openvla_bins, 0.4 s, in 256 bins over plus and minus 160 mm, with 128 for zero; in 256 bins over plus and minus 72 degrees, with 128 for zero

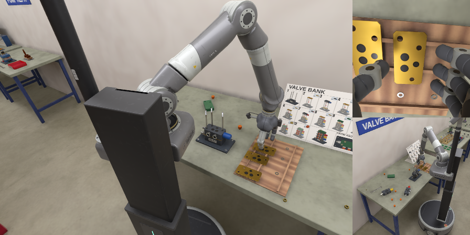R 462 121 1096, 13 80 59, 58 -54 61, 66, tips 0 -45 176, 30 43 178, 0 43 178, -30 44 178. Base. Camera 860, -12 -80 -59

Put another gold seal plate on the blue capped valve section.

131 148 143 128 128 128 90 128 134 128 128 123 128 128 123 128 128 122 128 128 128 128
